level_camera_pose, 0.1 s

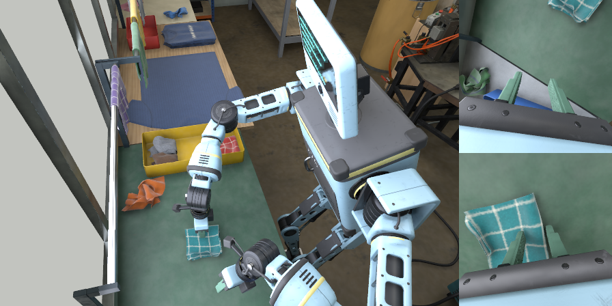R -88 1068 558, 0 100 -3, -13 3 99, 38. L 10 923 306, -38 92 -1, 82 35 45, 49. Base. Camera 1086, 1 75 66, 100 -2 0
R478767389500600497487503599038 L502731327462592499582535545049 B500500500

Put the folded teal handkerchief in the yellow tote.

R478768389499600497487503599038
